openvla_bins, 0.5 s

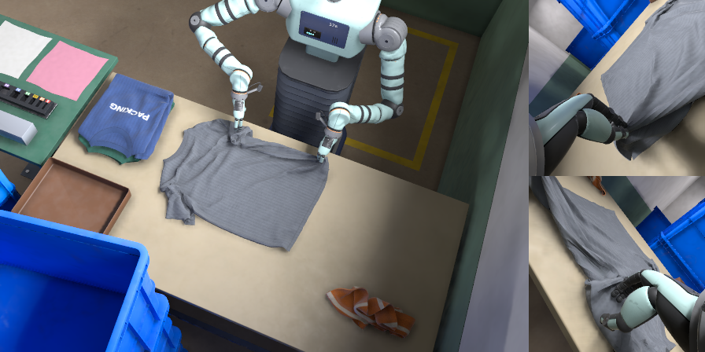R -99 -215 2177, -4 47 88, -15 87 -47, 31, tips 13 18 104, 18 61 105, 3 61 105. L 219 -70 2079, -5 47 88, 37 -81 46, 0, tips 13 -32 105, 18 -44 106, 5 -43 103. Base. Camera 2671, 5 -47 -88

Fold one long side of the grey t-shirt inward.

134 143 146 127 133 138 98 128 128 128 128 128 128 128 128 128 128 128 128 128 128 128 0 128 128 128 128 128 128 128 128 128 128 128 128
